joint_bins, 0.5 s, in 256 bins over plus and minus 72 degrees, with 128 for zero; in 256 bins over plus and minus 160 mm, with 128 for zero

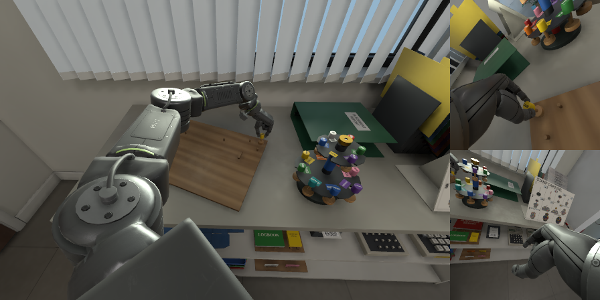R joints 84 93 -78 126 94 -55 24, 423 -300 203, -7 26 -96, 97 25 0, 26, tips 13 13 104, 13 66 106, 5 37 62, -8 34 56, -18 33 50. L joints 78 56 -90 55 122 -54 -59, 608 404 58, 0 0 -100, -71 70 0, 6, tips 13 -25 105, 14 -50 106, 5 -37 57, -8 -34 52, -17 -33 47. Torso joints 641. Base. Head 49 45. Camera 106 62 554, 46 54 -70, 76 -65 0

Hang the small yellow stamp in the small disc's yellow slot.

128 128 128 128 128 128 128 80 128 128 128 128 128 128 128 128 128 128 128 128 128 128 128 142 148 124 175 118 124 145 0 128 128 128 128 128 128 128 128 128 128 127 127 128 128 128 129 128 128 128 128 128
